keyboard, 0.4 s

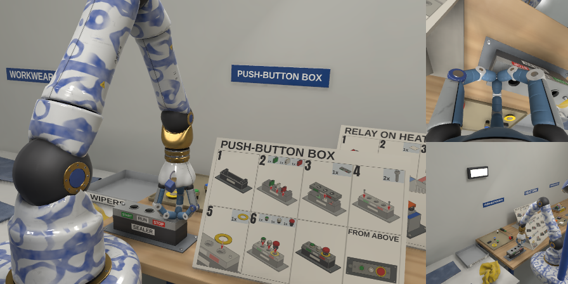R -78 404 887, 0 100 1, -82 0 57, 4, tips 0 -10 132, 8 4 132, -9 5 132. Base. Camera 468, 1 23 97, 100 -3 0

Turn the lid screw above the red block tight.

> e46 x4 thumb 0 1 -1 index -2 -1 -2 middle 1 -1 -1
